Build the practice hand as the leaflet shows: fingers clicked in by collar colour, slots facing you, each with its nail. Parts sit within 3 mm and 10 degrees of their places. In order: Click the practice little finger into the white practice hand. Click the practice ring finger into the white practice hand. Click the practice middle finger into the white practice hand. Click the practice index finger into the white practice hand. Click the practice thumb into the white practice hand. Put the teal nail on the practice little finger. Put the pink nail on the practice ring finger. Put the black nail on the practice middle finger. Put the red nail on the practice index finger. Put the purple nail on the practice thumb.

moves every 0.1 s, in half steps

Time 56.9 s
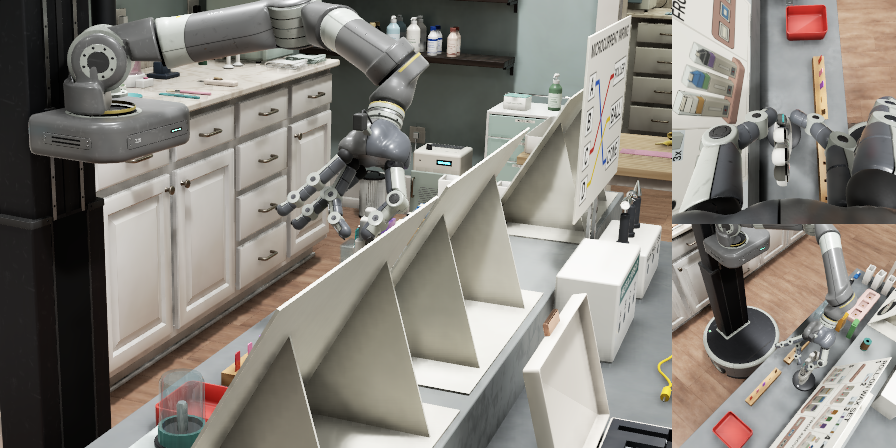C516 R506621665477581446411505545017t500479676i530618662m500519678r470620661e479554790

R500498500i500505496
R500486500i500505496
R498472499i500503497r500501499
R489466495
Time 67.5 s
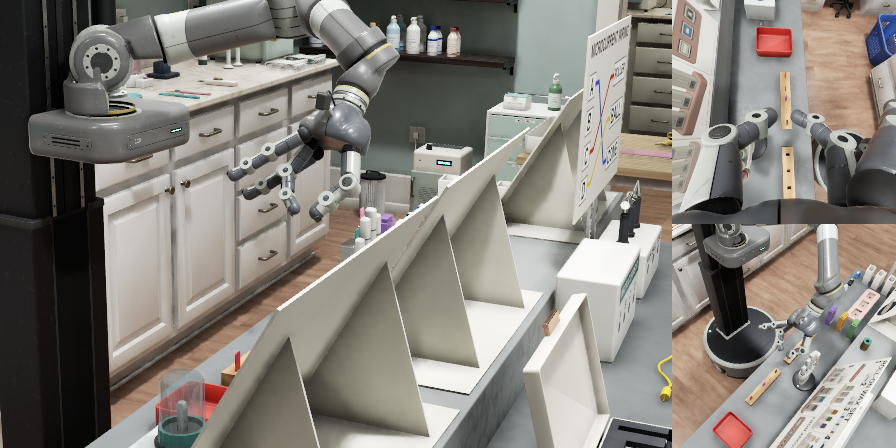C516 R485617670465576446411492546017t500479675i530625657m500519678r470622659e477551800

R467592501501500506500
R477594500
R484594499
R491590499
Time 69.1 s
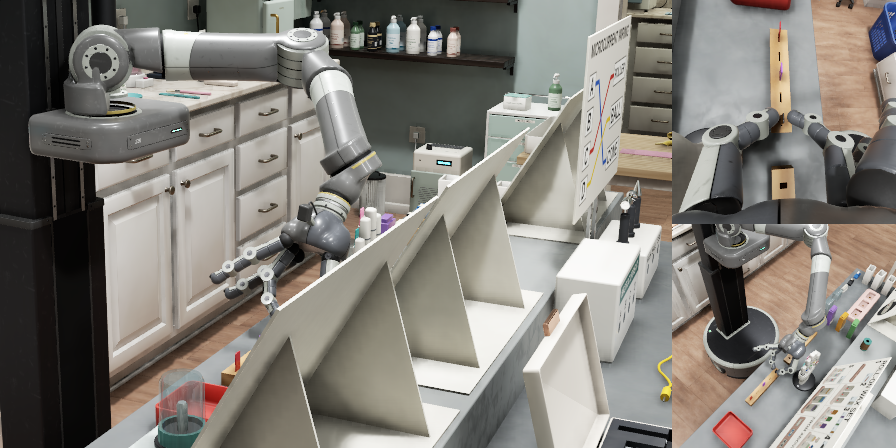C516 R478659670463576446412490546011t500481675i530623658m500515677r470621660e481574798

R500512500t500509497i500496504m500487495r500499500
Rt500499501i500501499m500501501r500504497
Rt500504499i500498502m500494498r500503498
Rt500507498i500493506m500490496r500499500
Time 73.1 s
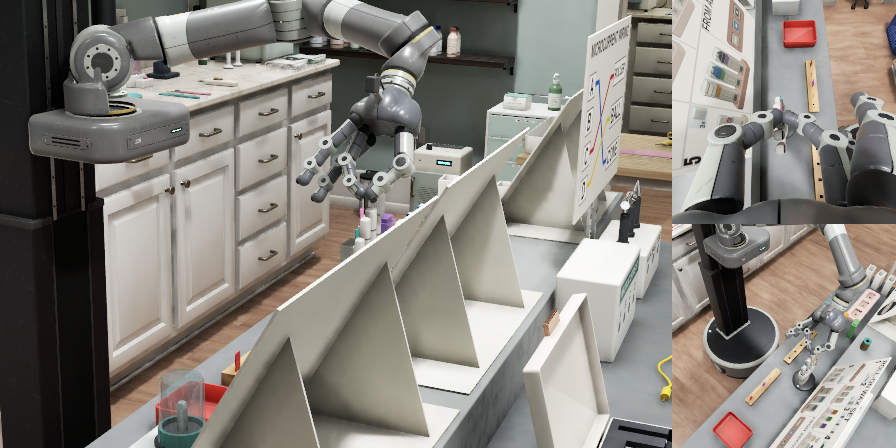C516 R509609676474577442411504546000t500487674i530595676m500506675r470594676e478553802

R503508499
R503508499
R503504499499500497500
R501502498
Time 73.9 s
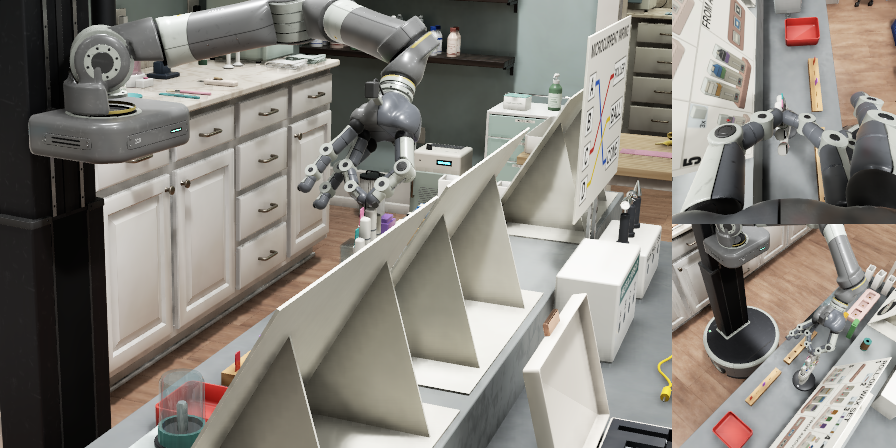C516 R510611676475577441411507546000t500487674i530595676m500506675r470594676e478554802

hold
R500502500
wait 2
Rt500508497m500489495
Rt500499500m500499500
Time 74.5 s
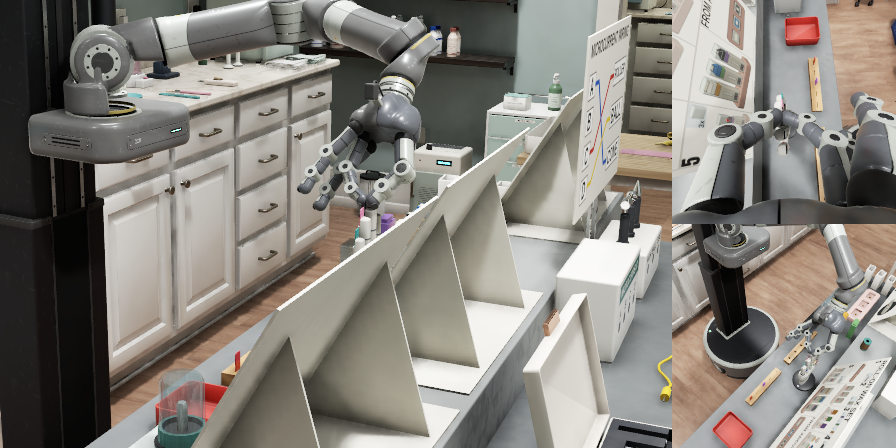C516 R510612676476577441411507546000t500487674i530595676m500506675r470594676e478554802

Rt500499500m500501500
Rt500497500m500502500
Rt500497500m500503500
Rt500494500i500508496m500507500r500509496
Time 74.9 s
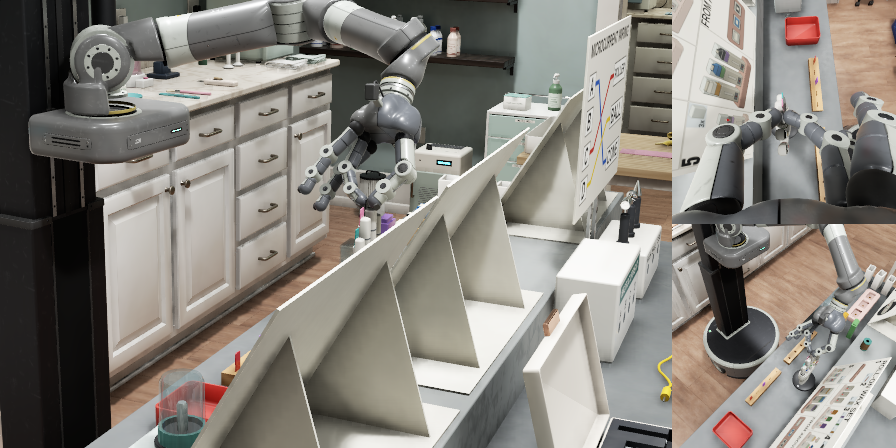C516 R510612676476577441411507546002t500484675i530595676m500509676r470594676e478554802

Rt500495501i500517491m500510502r500519490
Ri500520487m500508502
Rt500498501i500519487r500516489
Rm500502501r500513490
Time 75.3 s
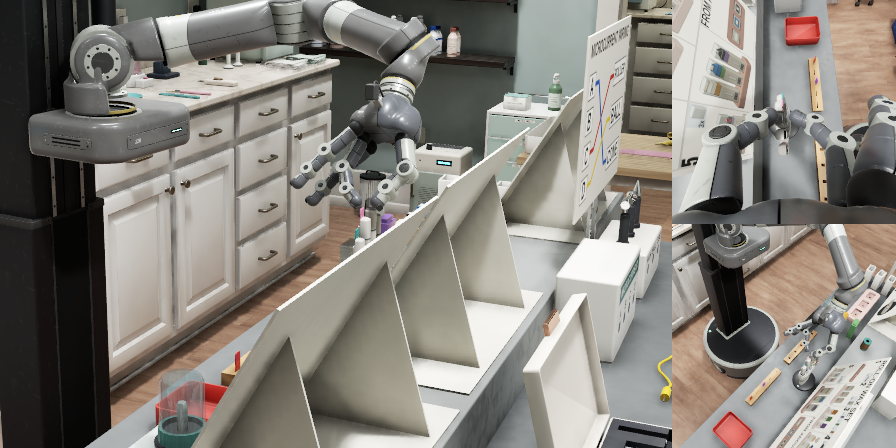C516 R510612676476577441411507546016t500480675i530615665m500518677r470613666e478554802

Ri500509493r500511492
hold
Rt500499500r500503498
Ri500502498r500501499
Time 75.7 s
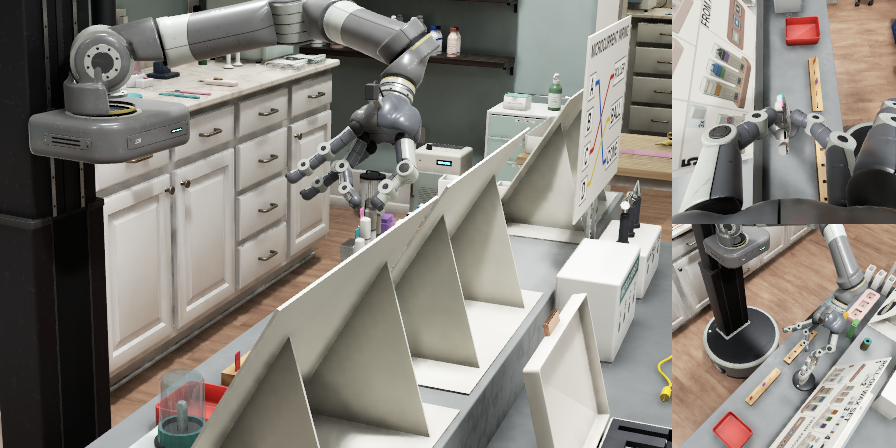C516 R510612676476577441411507546017t500479676i530624658m500519678r470625657e478554802

hold
R500492500i500501499
R500478500i500502498r500502498
R494468494r500503497
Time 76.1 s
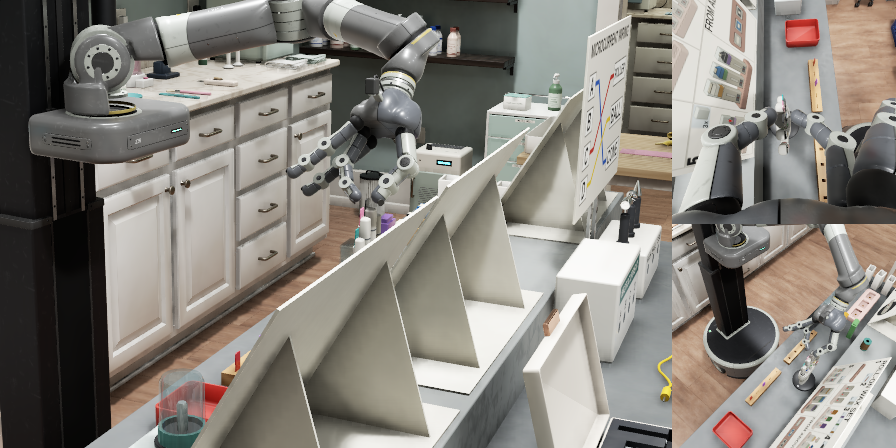C516 R510609675476577441411507545018t500478676i530623659m500519678r470622659e478553802

R485466486
R468480471502500501500
R450504455504500505500
R439524446506500506500e504504463
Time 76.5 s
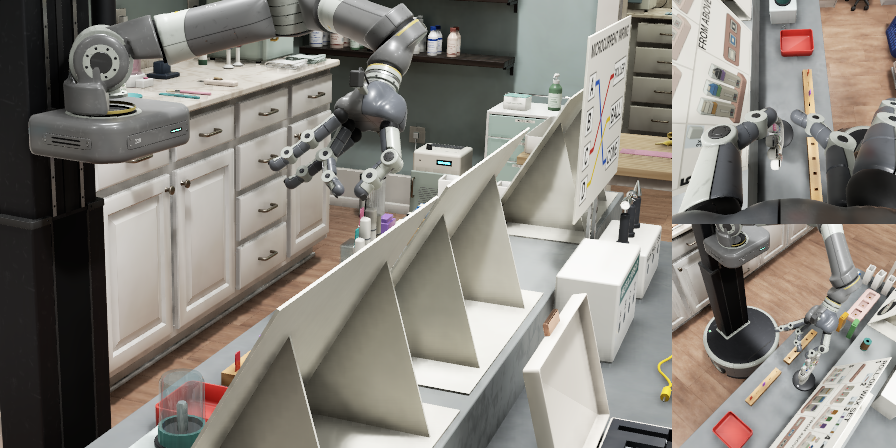C516 R503606669474577442411505546018t500478676i530623659m500519678r470622659e477549798

R436534440504500505500e505510458
R433536440503500507500
R432538439503500507500
R433538440504500505500
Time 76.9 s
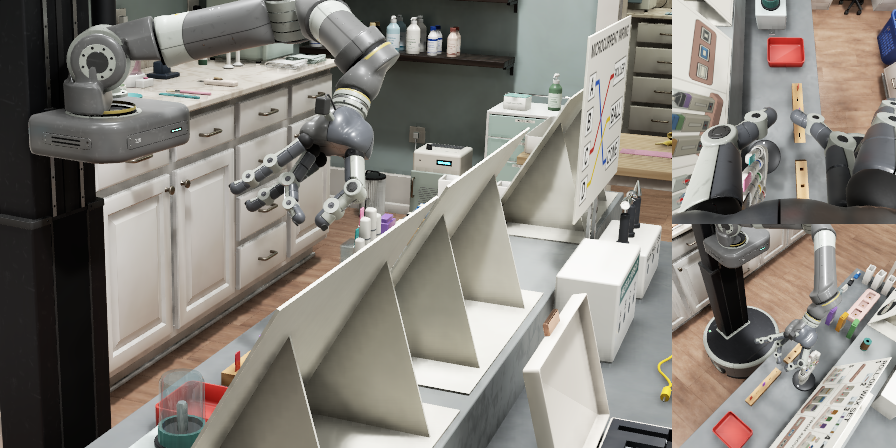C516 R486615654470578445411498546018t500478676i530623659m500519678r470622659e478551788

R432538439503500507500
R435542441505500508500
R439548443505500508500
R443556448503500507500
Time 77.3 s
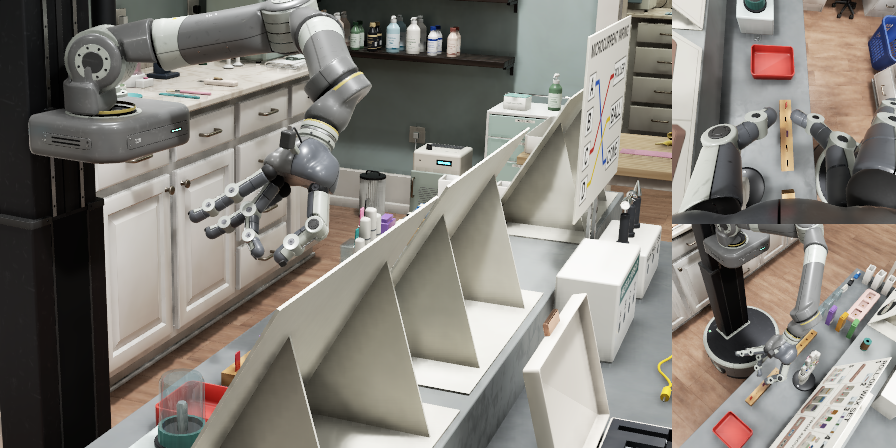C516 R472625641465578448412491546018t500478676i530623659m500519678r470622659e477555775

R448568454502500504500
R459578463502498501500
R471582475
R483580485
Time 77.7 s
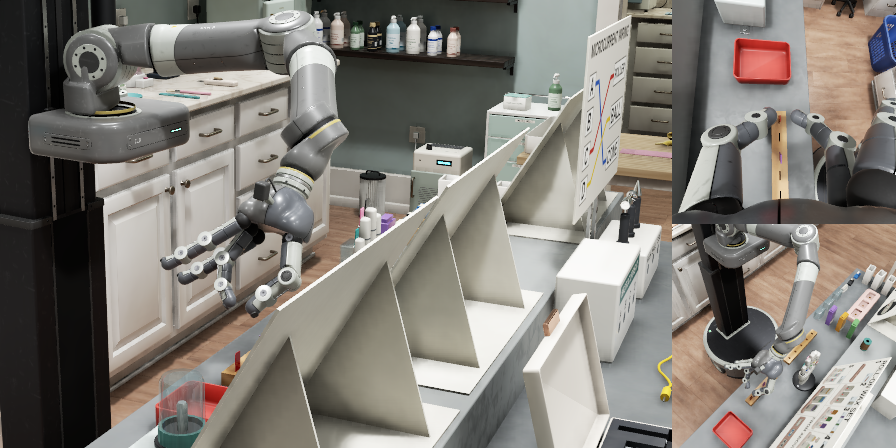C516 R463643634464578449411489545018t500478676i530623659m500519678r470622659e476563765

R493572493
R495556497
R500540500500500500500
R502524501
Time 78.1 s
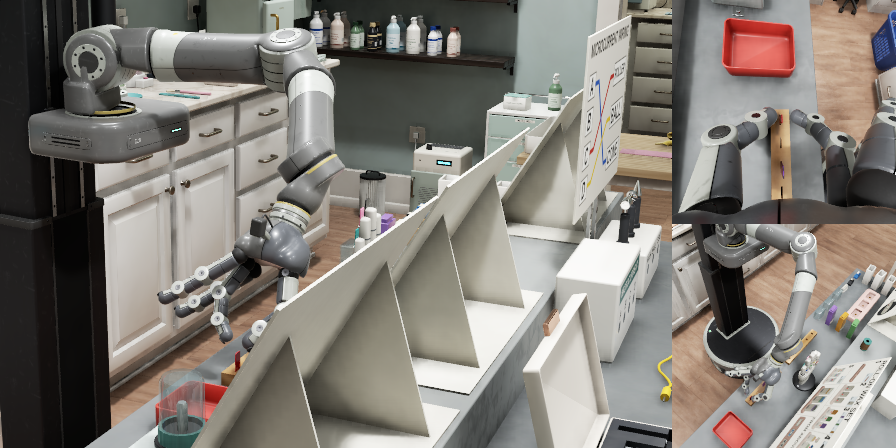C516 R463654633464578449412489545018t500478676i530623659m500519678r470622659e476571762

hold
hold
hold
hold
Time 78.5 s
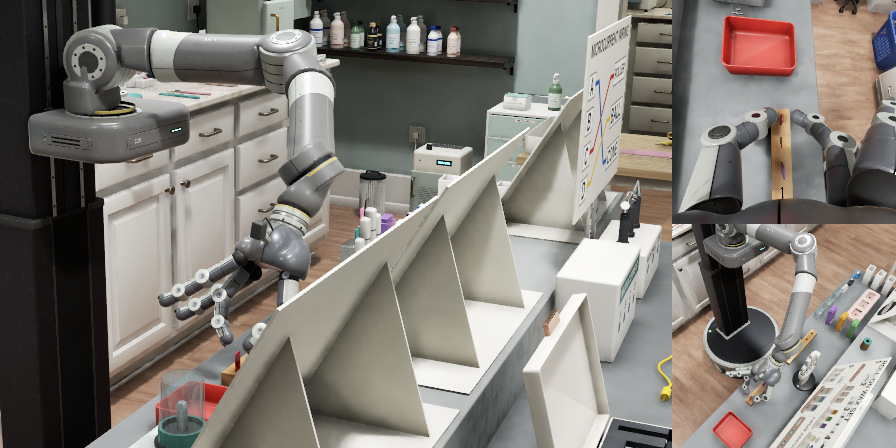C516 R463655633464578449412489545018t500478676i530623659m500519678r470622659e476571762

R499512502i500502498m500499500r500503498
R497522501t500505498i500500499m500492497r500501499
R498524499t500503500i500502498m500497500r500502498
R500520500t500504499i500502498m500494498r500500499
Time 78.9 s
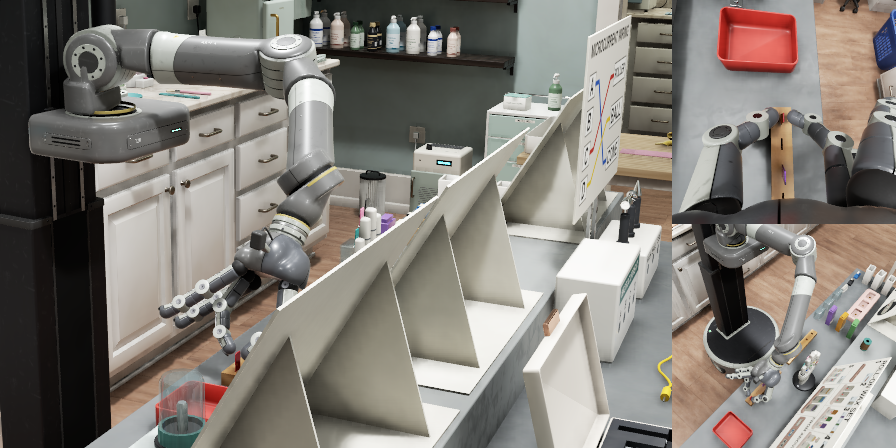C516 R463659633464578449411489545011t500481675i530620661m500515677r470624658e476573762

Rt500509497i500501499m500486495r500495504
Rt500500501i500504496m500499500r500501499
R500500500t500505499i500502498m500494498r500498502
Rt500509497i500499501m500489495r500493505
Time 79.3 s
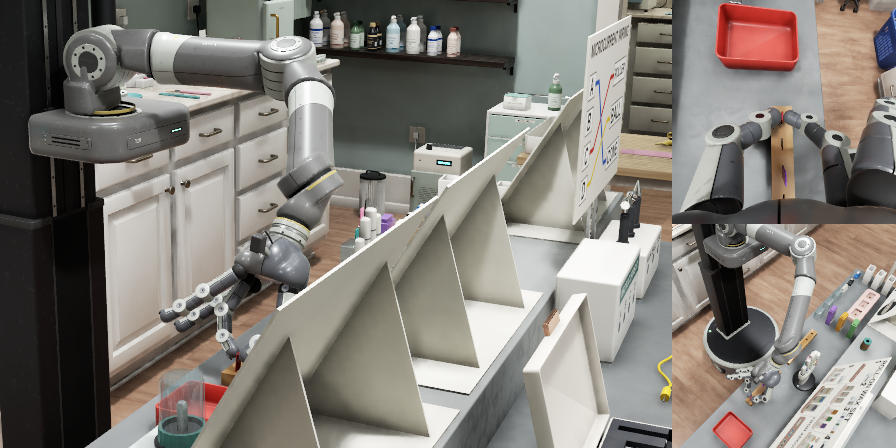C516 R463660633464578449411489545000t500485674i530619662m500508675r470622659e476574762

Rt500516493i500496503m500478489
Ri500494505r500492506
Rt500514494i500493505m500480490r500492505
Ri500493505r500492505
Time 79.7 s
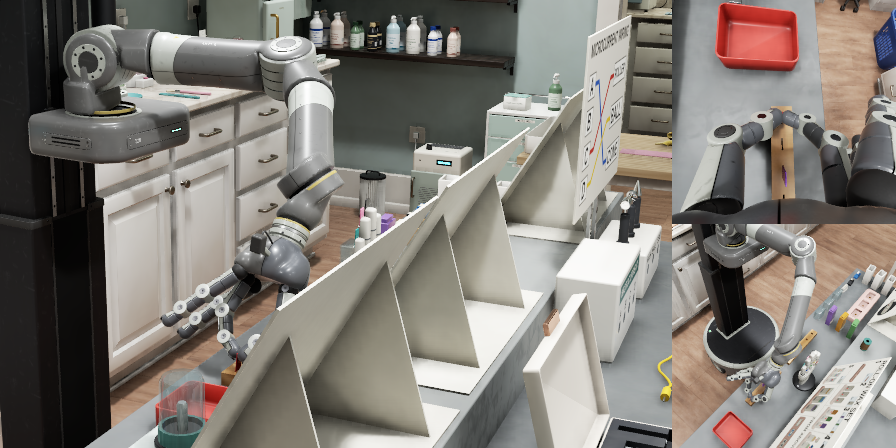C516 R463660633464578449411489545000t500487674i530612668m500506674r470611667e476574762

Ri500494504r500492505
Rt500514494i500495503m500480490r500493504
Rr500493504
Ri500497502r500493504
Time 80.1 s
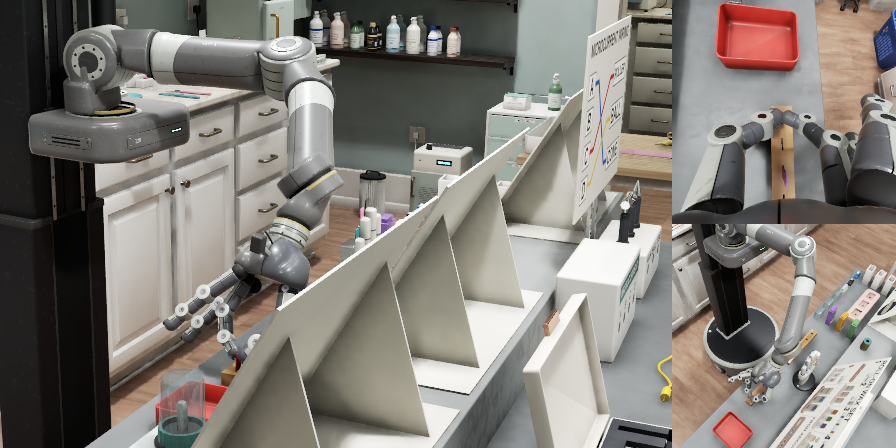C516 R463660633464578449411489545000t500487674i530606671m500507675r470602672e476574762

R500492500i500496502m500479490r500494503
R500478500r500494503
R500462500
R501446503i500497501r500497502
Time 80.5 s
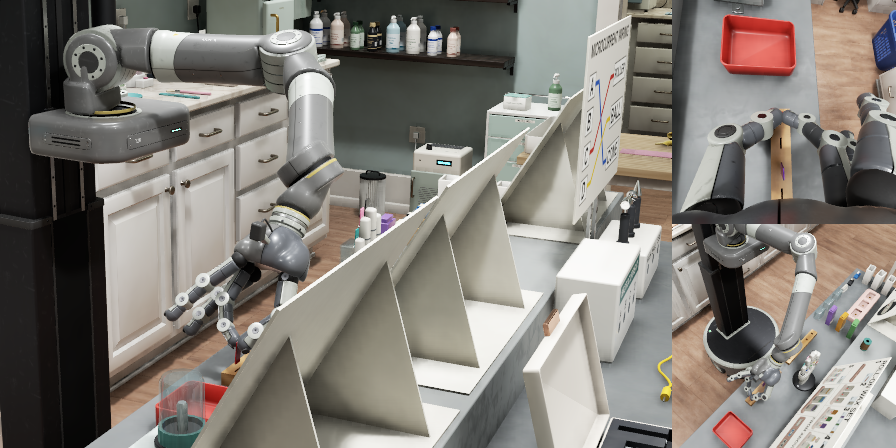C516 R463655633464578449411489545000t500487674i530602673m500506675r470596675e476571762

R506432506
R510418511t500515493i500496502
R517410518i500496502
R526410526
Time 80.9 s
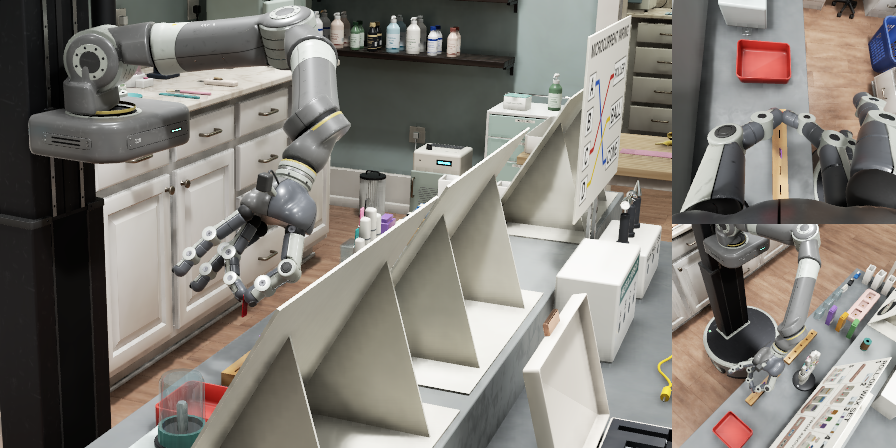C516 R466635636465578448411490545000t500487674i530597675m500506675r470595676e476561767

R535416535500502500500
R542422542499502497500
R548430548498500496500
R554438554498500496500
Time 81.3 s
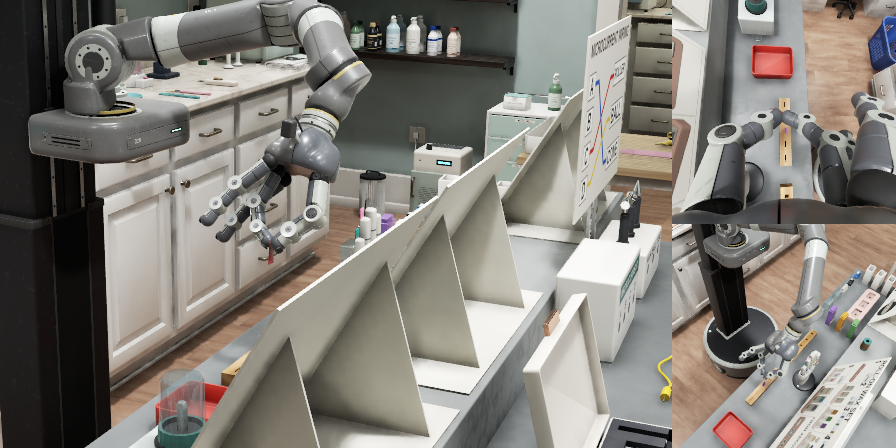C516 R476618646467578447411493545000t500487674i530596676m500506675r470595676e477552777

R559446560499502494500
R561452561499502494500
R563458562498500496500
R565460563498500496500
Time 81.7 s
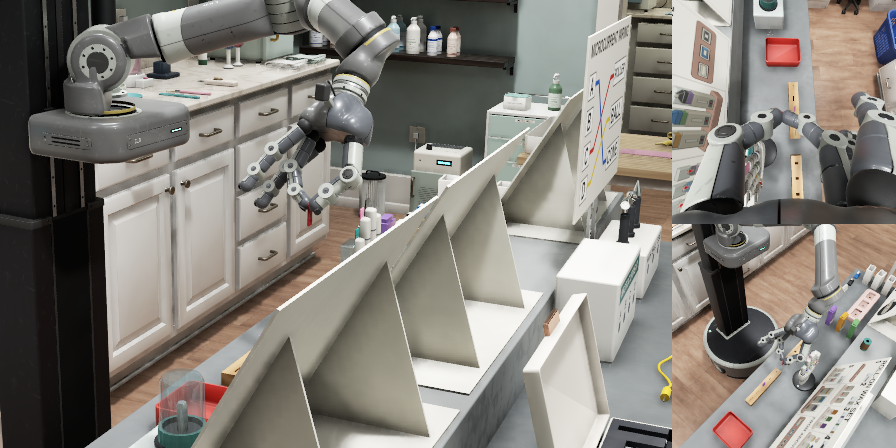C516 R489608660470579446411497545000t500487674i530596676m500506675r470595676e477547789

R565458563499500494500
R565458563499500494500
R562468564499500494500
R563482565499500494500
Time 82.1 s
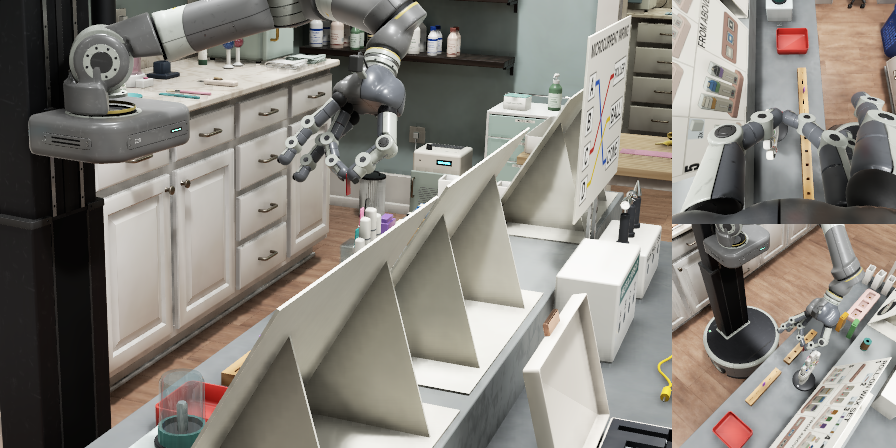C516 R504600675474579445411502545000t500487674i530596676m500506675r470595676e476545799

R555504555498500496500
R536534534
R518546516
R507540504
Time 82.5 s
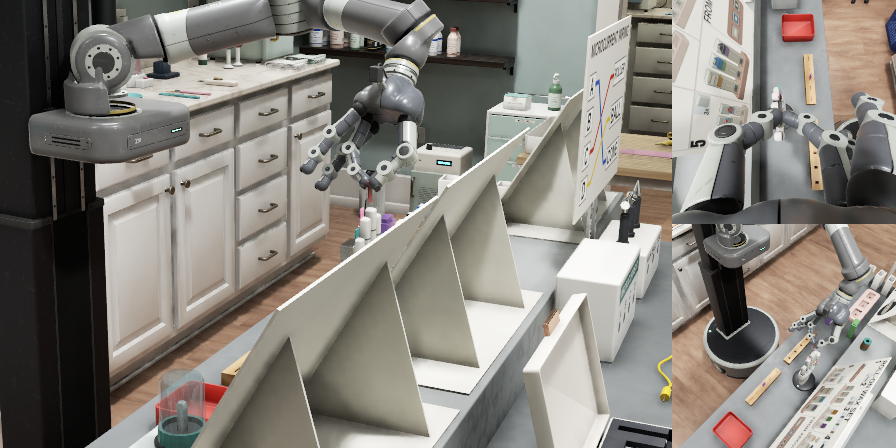C516 R511606682474579444411503546000t500487674i530596676m500506675r470595676e477550804

R500524500
R498510499
hold
hold
hold
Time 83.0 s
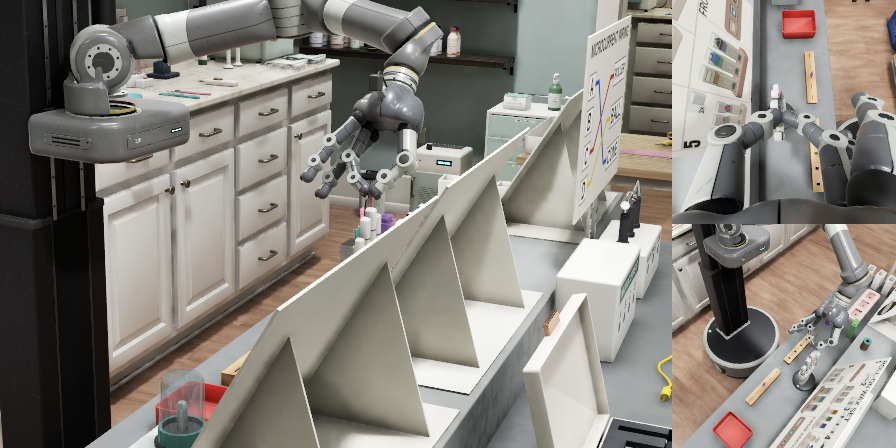C516 R511609682475579444411503545000t500487674i530596676m500506675r470595676e477551805

R500506500
R500514500
R503516499
R506512499
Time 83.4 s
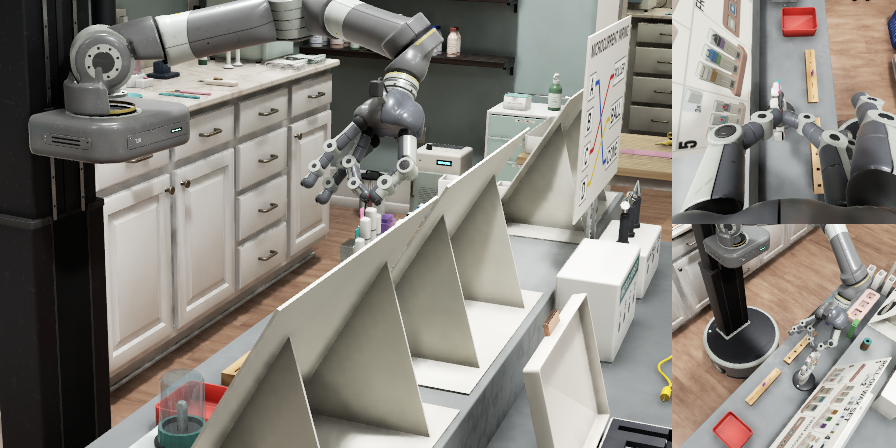C516 R511611682474579444411503545000t500487674i530596676m500506675r470595676e477552804

R506510499
R504510498
R503508499501500498500
R503506499499500497500
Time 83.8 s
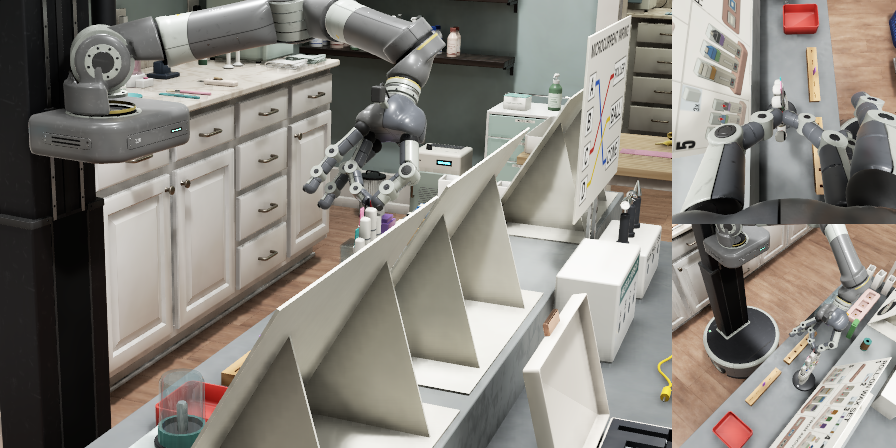C516 R512614681475579444411504546000t500487674i530596676m500506675r470595676e478553804

R501504498
R500504500499500497500
R500504500499500497500
R500504500498500496500
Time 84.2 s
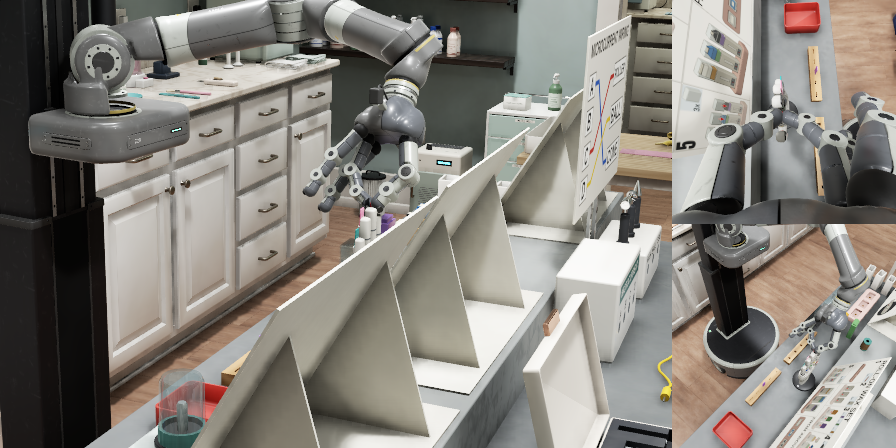C516 R512614681476579444411505545000t500487674i530596676m500506675r470595676e478554804

R501506498
R501506498
R501506498
hold
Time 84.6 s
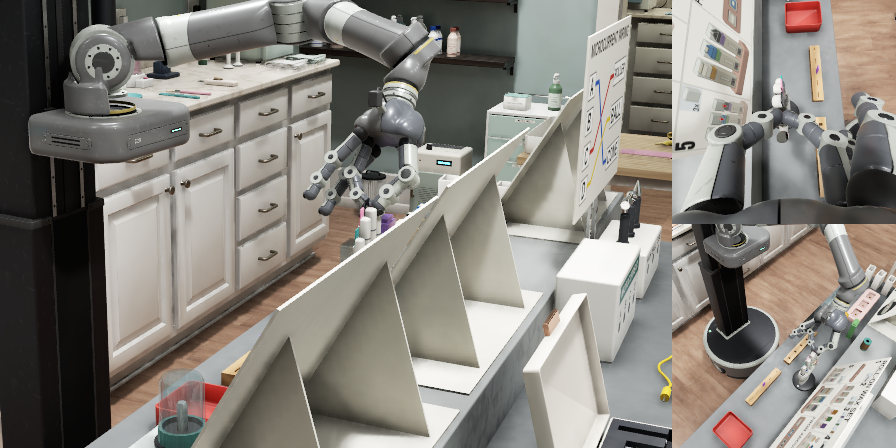C516 R512615681477579443411507545000t500487674i530596676m500506675r470595676e478554805

hold
Rt500511495i500499500m500484492
Rt500504499m500494498
Rt500499500i500501500m500501500
Rt500498500i500501500m500502500
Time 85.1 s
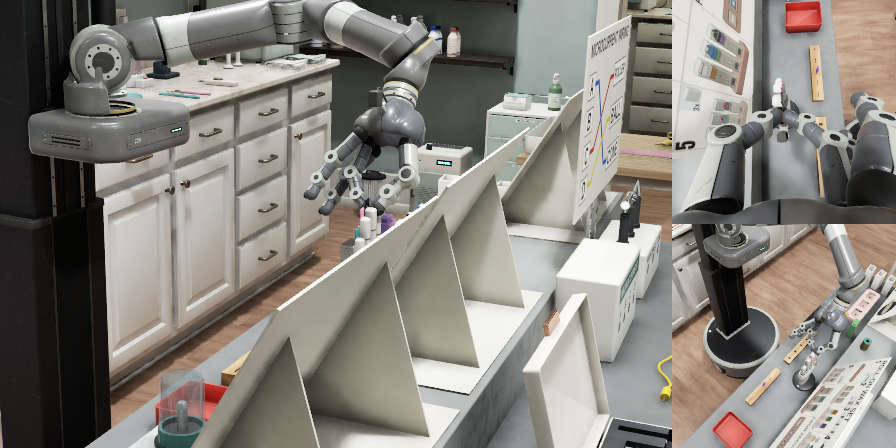C516 R512615681477579443411507545000t500486675i530595676m500507676r470595676e478554805

Rt500497500m500503500
Rt500496500m500503500
Rt500494500i500514492m500508501r500515492
Rt500496501i500517490m500508502r500520489
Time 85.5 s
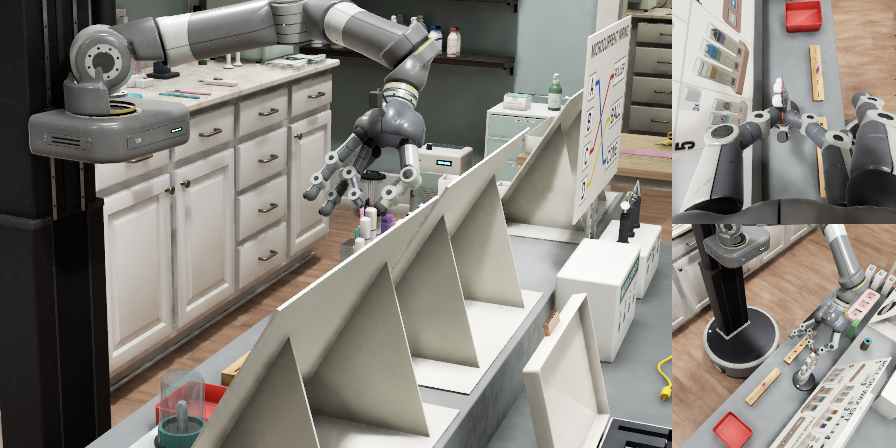C516 R512616681477579443411507545007t500482675i530599675m500512676r470598675e478554805

Rt500497501i500516490m500507502r500519488
Rt500498501i500515489r500515489
Ri500512490m500502501r500511491
Ri500509492r500508493
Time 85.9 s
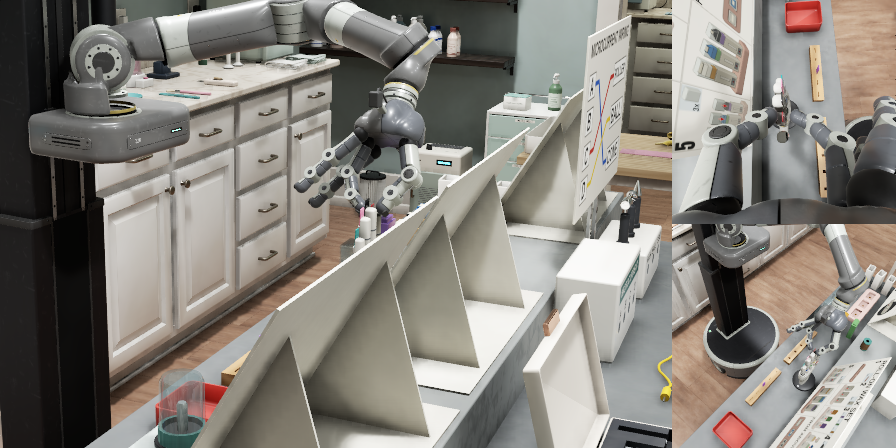C516 R512615681477579443411507545016t500479676i530619661m500518678r470620661e478554805

Ri500505496m500501500
Ri500503498r500502498
hold
R500496500
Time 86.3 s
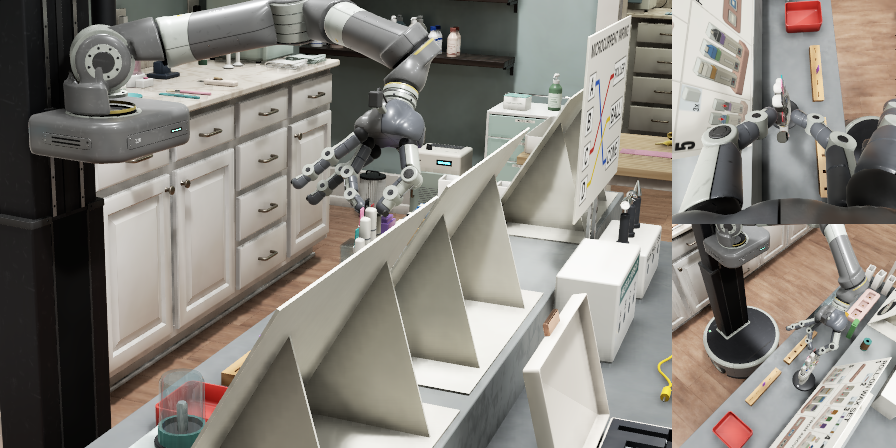C516 R512615681477579443411507545017t500479676i530625657m500519678r470624657e478554805

R500484500r500501500e500498500
R500468500e498490499
R497452498e495476497
R486444492e494472494
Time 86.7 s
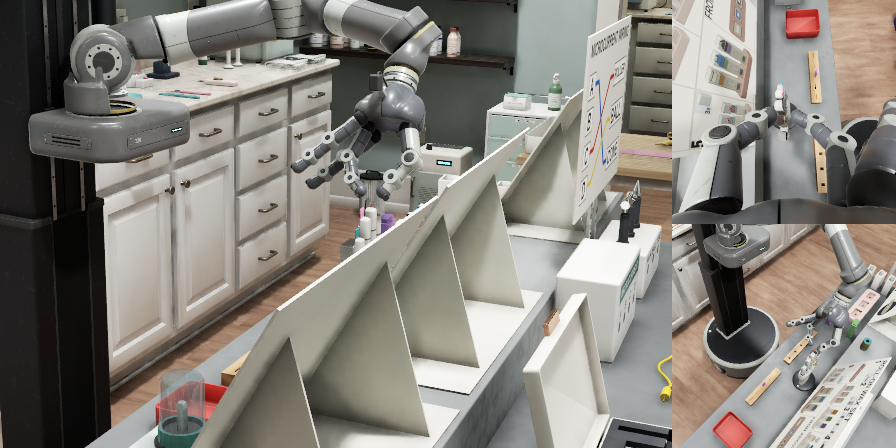C516 R512607681477579443411507545017t500479676i530625657m500519678r470625657e477552805

R462460474502500504500
R438486455501500510500
R427518446501500510500
R426540445499502509500
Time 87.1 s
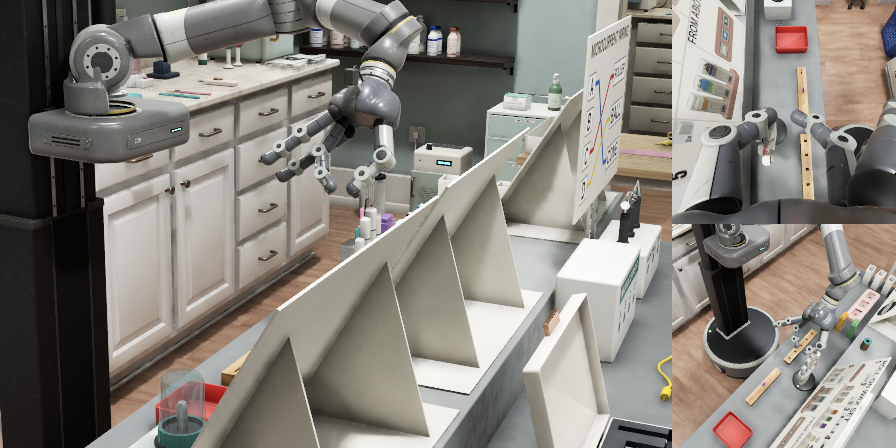C516 R498607671472578444411501546017t500479676i530625657m500519678r470625657e477548801

R425548447498502511500
R426552448500500512500
R430560450500500512500
R435568453500500512500
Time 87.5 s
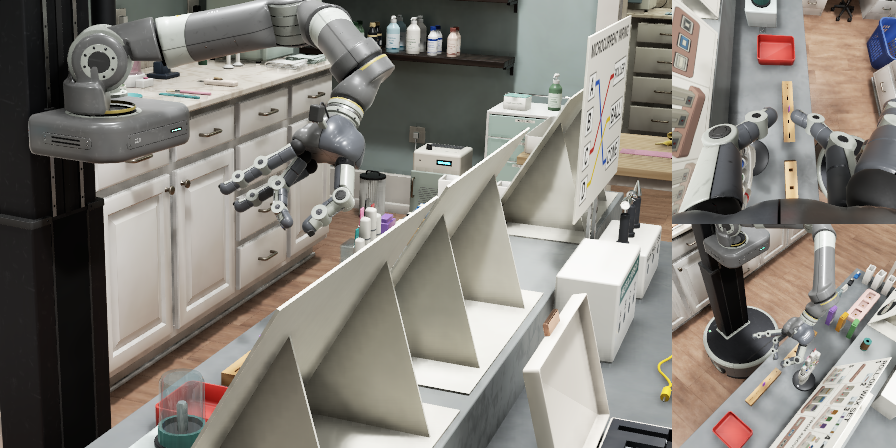C516 R482619659465575444412493546017t500479676i530625657m500519678r470625657e478554793

R442576460499500509500
R453584466499500506500
R464590475
R474594482
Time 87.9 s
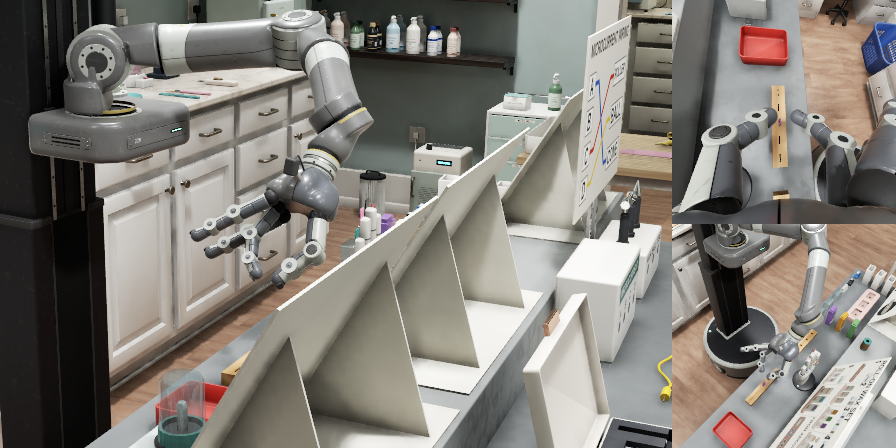C516 R472639652462574444412489546017t500479676i530625657m500519678r470625657e480564786

R485586491
R493574496
R498554499
R500536500
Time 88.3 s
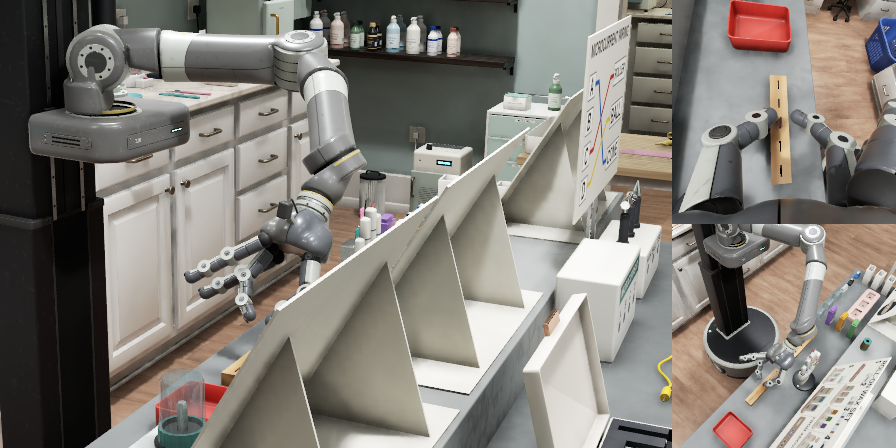C516 R470653651462573444412490546017t500479676i530625657m500519678r470625657e480574783

R502518501
hold
hold
hold
R500512500t500504500m500496500
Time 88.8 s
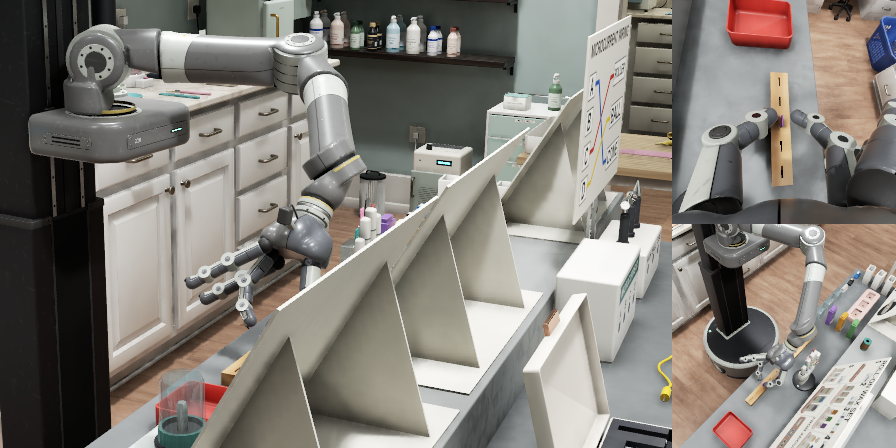C516 R470655651462573444412490546017t500479676i530625657m500519678r470625657e480575783

R497522501t500502499i500499501m500496499
R498524499t500508497i500495504m500487495r500497503
R500520500t500501500i500499500m500498500r500500499
R500512500t500506498i500497502m500492497r500498502
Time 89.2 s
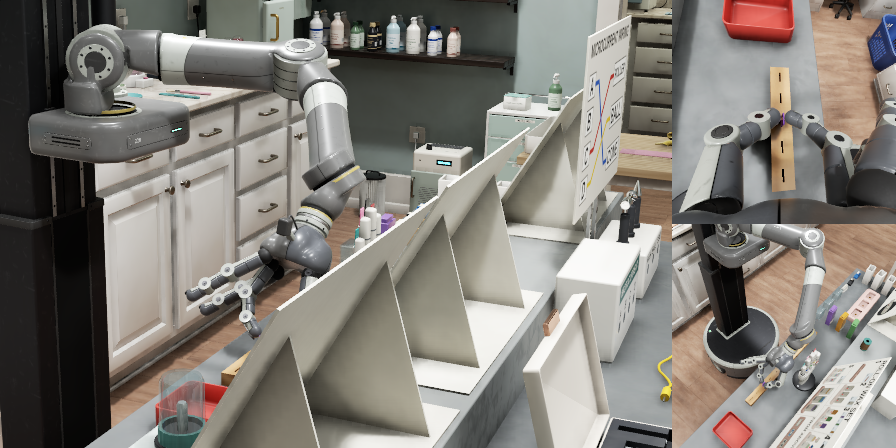C516 R470660651462574444412490546004t500484674i530621660m500511675r470623659e480578783

Rt500499502i500504497m500504503r500502498
Rt500501500i500501499m500498500r500500501
Rt500500502i500502498m500502503r500501499
Rt500503501m500498501
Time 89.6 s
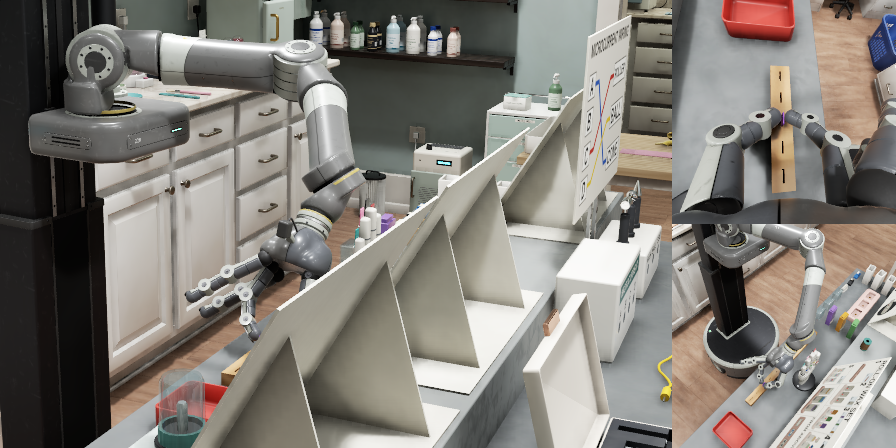C516 R470660651462574444412490546004t500484675i530623658m500511677r470623659e480578783

Rt500503501m500498501r500502498
Rt500505500m500495500
Rt500505500
Rt500505497i500499502m500492496r500498502
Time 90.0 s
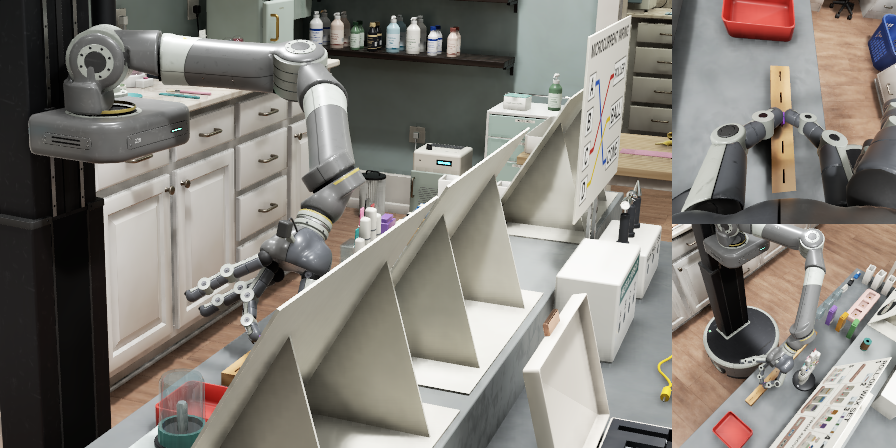C516 R470660651462574444412490546000t500487676i530624657m500510679r470625657e480578783

Rt500512494i500496504m500481490r500493506
Rt500518491i500493506m500472484
Rt500517491i500493506m500474485r500492506
R500498500t500517491i500492506m500473485r500492506
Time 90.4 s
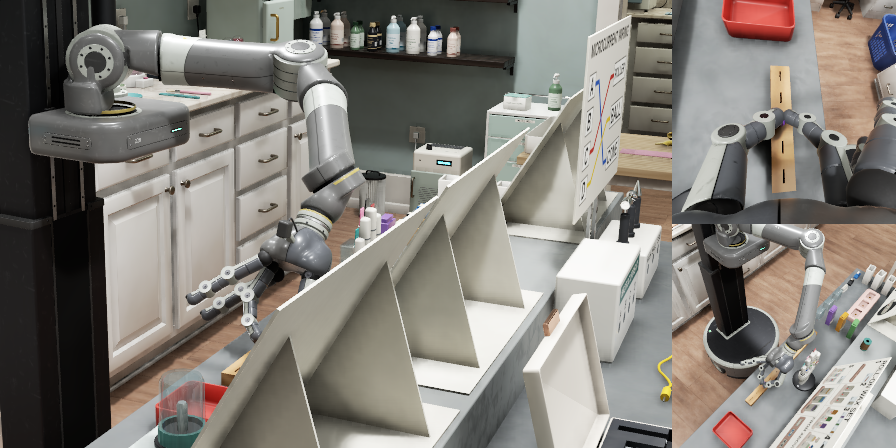C516 R470660651462574444412490546000t500489675i530620661m500508677r470619662e480578783

R500484500t500517492i500492506r500492506
R500466500i500492506r500492505
R501448503i500492505r500492505
R502432504i500492505r500492505
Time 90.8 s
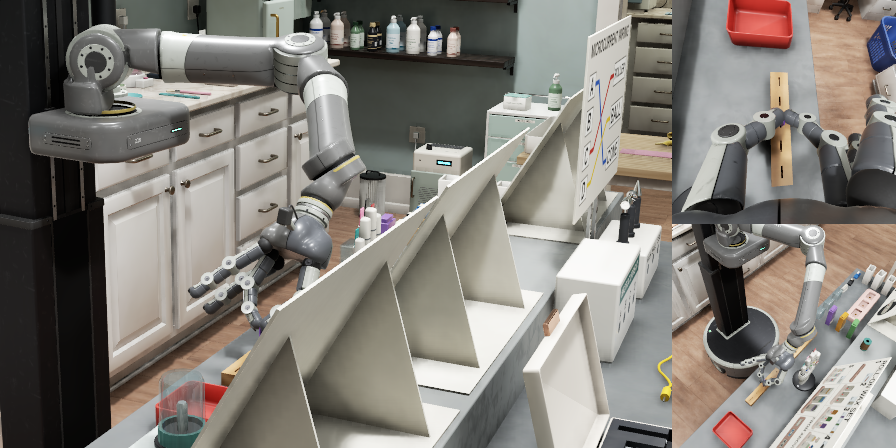C516 R470653651462573444412490546000t500489675i530609669m500508677r470608670e480574784

R511414509i500493504r500492505
R520406517i500492504r500492504
R529404525
R538408533500502500500i500494503
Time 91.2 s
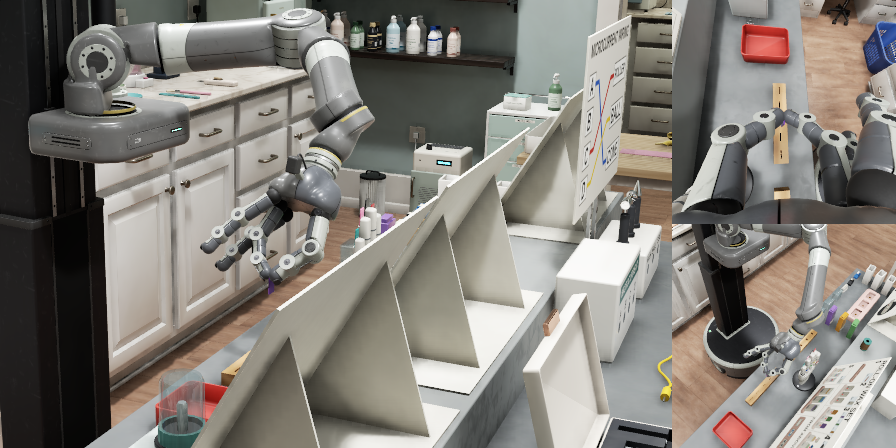C516 R475633655463574443412490546000t500489675i530600674m500508677r470598675e480562789

R548416541499502497500i500495502r500496501
R556424546
R562432552499500497500
R567438555498500496500
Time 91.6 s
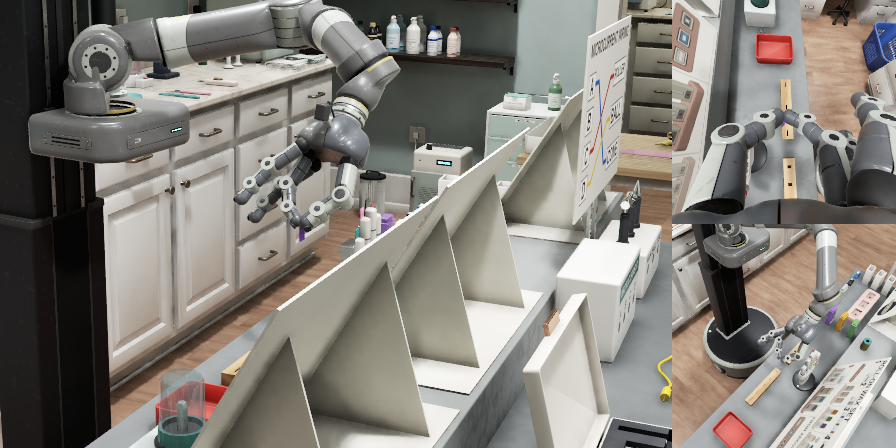C516 R487616665464574443411493546000t500489675i530595676m500508677r470594676e478555797

R569440556498502496500
R570446557499502497500
R573458561499500497500
R573476561498500496500
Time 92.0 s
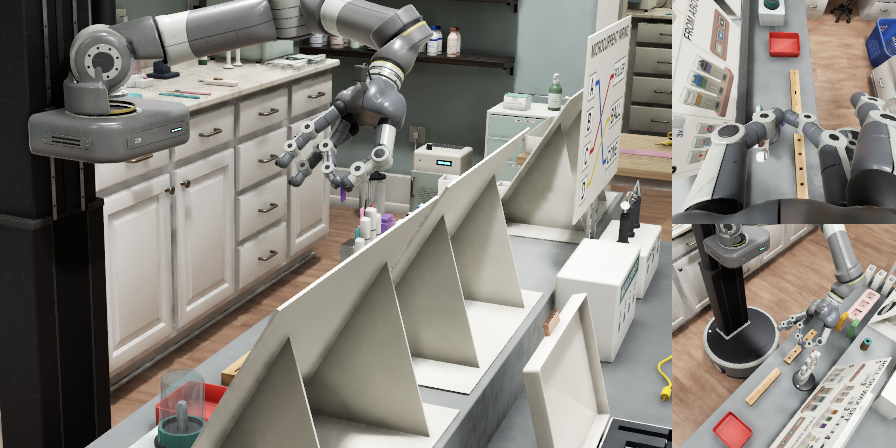C516 R502604679466574442412496546000t500489675i530595676m500508677r470594676e477552805

R565518554
R550560540
R530578523501500498500
R513572510
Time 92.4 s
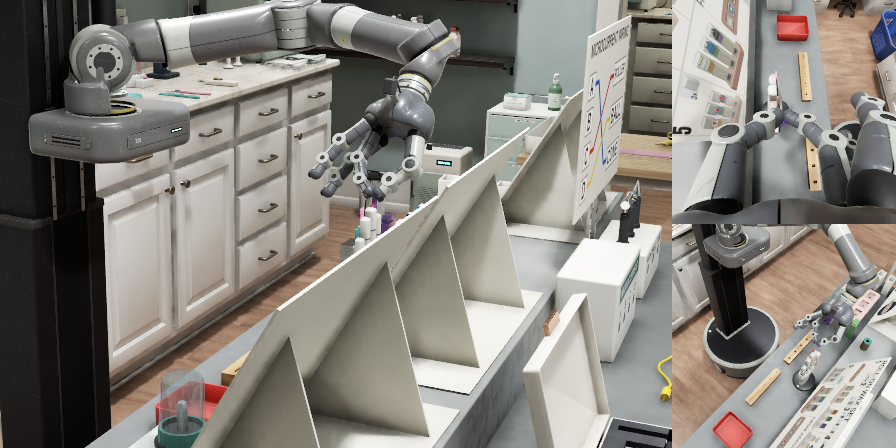C516 R513611688467574442412497547000t500489675i530595676m500508677r470594676e478559808

R501554503
R498538499
R498518499
R500506500
